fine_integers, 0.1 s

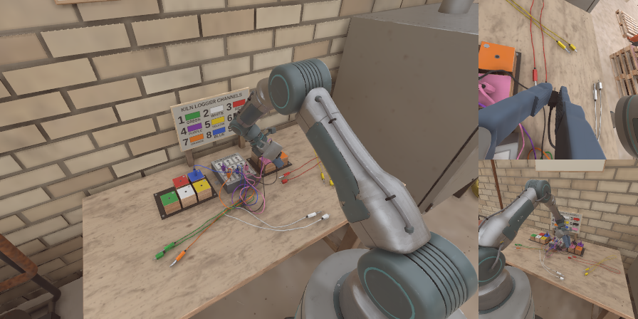R 577 -196 125, -39 -49 -78, -91 34 24, 12. Base. Camera 45 324 760, 66 -40 -64, -54 -84 -3
57704,-19593,12476,14890,-19797,2179,1244,0,0,0

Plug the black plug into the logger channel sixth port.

60619,-17579,14033,16316,-21264,119,0,2,-2,0
